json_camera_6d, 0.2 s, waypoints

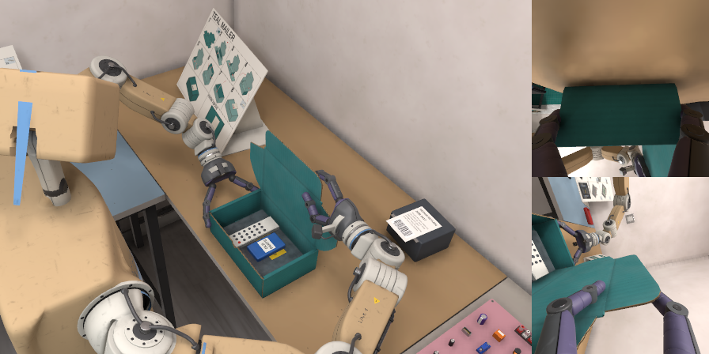R 99 21 1117, -51 -59 62, 23 -79 -56, 41, tips 0 -30 146, 0 28 146. L -73 91 1332, 45 88 -14, 83 -36 43, 126, tips 0 85 139, 0 -86 139. Base. Camera 1019, 3 -73 -68
{"right": {"position": [0.099, 0.021, 1.117], "rotation": [-0.828, 0.141, -0.543, 0.233, -0.794, -0.562], "gripper": 0.041, "thumb": [0.000, -0.030, 0.146], "index": [0.000, 0.028, 0.146]}, "left": {"position": [-0.073, 0.091, 1.332], "rotation": [-0.326, 0.312, 0.892, 0.829, -0.359, 0.429], "gripper": 0.126, "thumb": [0.000, 0.085, 0.139], "index": [0.000, -0.086, 0.139]}, "base": [0.000, 0.000, 0.000]}

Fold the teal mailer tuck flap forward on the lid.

{"right": {"position": [0.084, 0.028, 1.110], "rotation": [-0.873, 0.368, -0.321, -0.028, -0.694, -0.720], "gripper": 0.040, "thumb": [0.000, -0.029, 0.146], "index": [0.000, 0.029, 0.146]}, "left": {"position": [-0.073, 0.090, 1.330], "rotation": [-0.326, 0.312, 0.893, 0.829, -0.360, 0.428], "gripper": 0.111, "thumb": [0.000, 0.069, 0.146], "index": [0.000, -0.059, 0.149]}, "base": [0.000, 0.000, 0.000]}
